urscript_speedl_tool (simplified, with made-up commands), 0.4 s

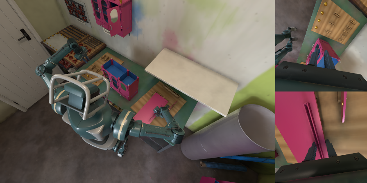R 226 1195 456, -12 97 22, 74 24 -63, 31. L -418 844 811, 18 97 16, 39 -21 90, 20. Base. Camera 1234, 3 86 51, 100 -3 0

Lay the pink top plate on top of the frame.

right: speedl(in_tool([0.000, -0.017, -0.038, -0.25, 0.00, 0.00]), a=5)
right: rq_move(255)
left: speedl(in_tool([0.000, 0.000, 0.000, 0.00, 0.00, 0.00]), a=5)
left: rq_move(209)
set_base([0.000, 0.000, 0.000])
